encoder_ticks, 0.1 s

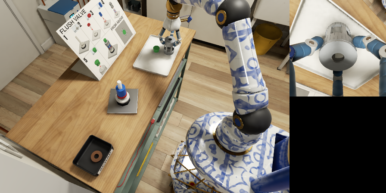R joints 46 42 9 69 -6 69 -136, 490 -371 84, 0 0 -100, -16 99 0, 53, tips 0 -34 147, 30 17 147, -30 18 147. Torso joints 484. Base. Camera 248 400 761, 26 -48 -84, -90 -44 -3
2570,2530,2149,2837,1974,2829,502,53,0,-34,147,30,17,147,-30,18,147,484,0,0,2048

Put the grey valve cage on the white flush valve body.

2570,2530,2149,2837,1974,2829,502,36,0,-9,137,0,0,131,1,0,131,484,0,0,2048
